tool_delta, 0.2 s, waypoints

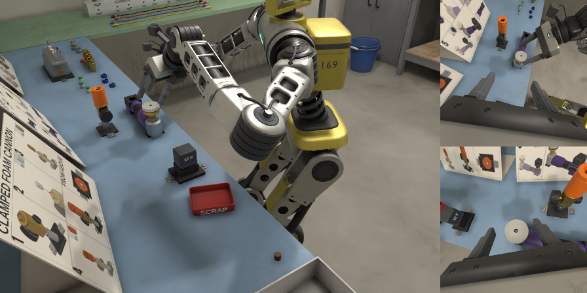R -240 544 1097, -40 72 -56, -82 0 58, 80. L -169 424 942, -41 73 55, 80 0 60, 76. Base. Camera 680, -2 56 83, 100 4 0

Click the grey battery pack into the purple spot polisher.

R517478494510500491500 L524508463500500500500
